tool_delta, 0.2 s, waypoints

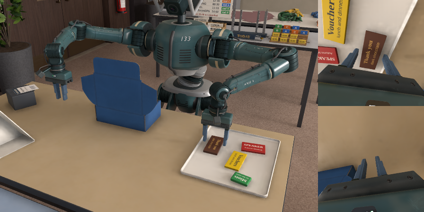R -435 576 1251, -1 100 0, -92 -1 40, 26. L 217 677 1045, -1 100 -2, -91 0 42, 70. Base. Camera 709, 0 45 89, 100 1 0

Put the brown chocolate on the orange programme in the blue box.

R500500500 L499501515500500500500 B500500500
